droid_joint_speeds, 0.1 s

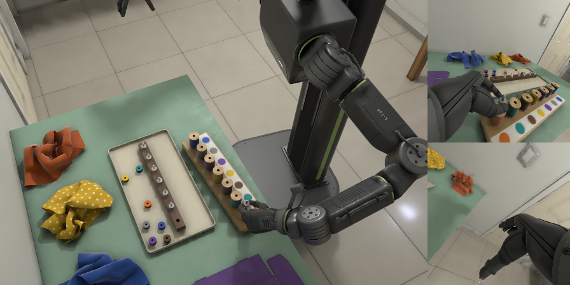R joints -19 127 22 119 90 -47 54, 494 -281 248, 0 0 -100, 100 0 0, 81, tips 13 -10 103, 18 89 104, 3 90 105, -11 90 102, -24 88 86. L joints 121 119 -127 104 132 -55 -10, 356 424 104, 4 -79 -61, -100 -5 0, 4, tips 13 -27 104, 13 -50 105, 6 -38 53, -9 -35 47, -18 -35 43. Torso joints 610. Base. Camera 594 910 1065, -18 -58 -79, -96 29 0

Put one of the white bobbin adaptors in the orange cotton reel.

[0.00, 0.00, 0.00, 0.00, 0.00, 0.00, 0.00, 0.00, 0.000, 0.000, 0.000, 0.000, 0.000, 0.000, 0.000, 0.000, 0.000, 0.000, 0.000, 0.000, 0.000, 0.000, 0.000, 0.01, -0.01, -0.04, -0.03, 0.02, 0.01, -0.04, 1.00, 0.000, 0.000, 0.000, 0.000, 0.000, 0.000, 0.000, 0.000, 0.000, 0.000, 0.000, 0.000, 0.000, 0.000, 0.000, 0.000, 0.000, 0.000, 0.00]
